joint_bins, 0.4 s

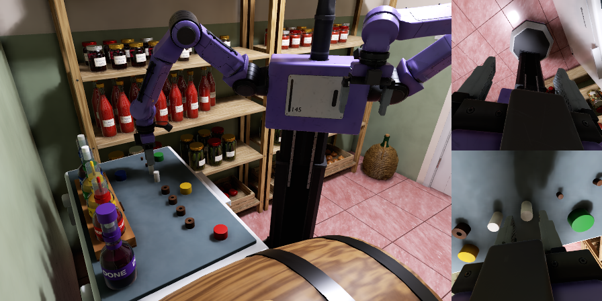R joints 146 33 -64 113 46 -34 -34, 189 -612 932, 0 0 -100, -85 -53 0, 38. L joints 155 39 65 122 -7 -103 101, 321 103 1239, 0 0 -100, 0 -100 0, 94. Torso joints 824. Base. Camera 1154 -123 1522, -87 -16 -47, -18 98 0

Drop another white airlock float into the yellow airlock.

124 138 134 124 127 137 124 103 128 128 128 128 128 128 128 255 128 128 128 128
